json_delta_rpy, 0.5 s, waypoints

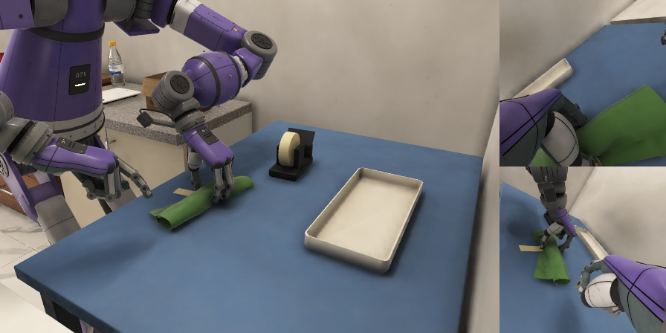R 364 -200 78, 12 12 -99, 68 71 17, 0, tips 33 78 94, 29 109 121, 5 40 64, -10 38 59. L 404 14 18, 0 0 -100, -100 3 0, 37, tips 15 -12 125, 24 -63 126, 6 -64 126, -10 -42 56. Base. Camera 848 -525 396, -49 76 -42, 84 54 0

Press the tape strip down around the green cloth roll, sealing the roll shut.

{"right": {"thumb": {"thumb_x": 0.5, "thumb_y": -0.6, "thumb_z": 0.8}, "index": {"index_x": -0.4, "index_y": -0.1, "index_z": 0.6}, "middle": {"middle_x": 0.0, "middle_y": 0.0, "middle_z": -0.1}, "ring": {"ring_x": 0.0, "ring_y": 0.0, "ring_z": -0.1}}, "left": {"position": {"x": -5.0, "y": -0.1, "z": -1.0}, "rotation": {"roll": 0.0, "pitch": 0.1, "yaw": -0.1}, "grip": 0.07, "thumb": {"thumb_x": 1.2, "thumb_y": -14.5, "thumb_z": -1.1}, "index": {"index_x": -1.1, "index_y": 7.8, "index_z": -1.7}, "middle": {"middle_x": -0.2, "middle_y": 5.9, "middle_z": -1.7}, "ring": {"ring_x": 0.0, "ring_y": -0.1, "ring_z": 0.0}}, "base": {"forward": 0.0, "left": -0.1, "turn_left": 0.0}}
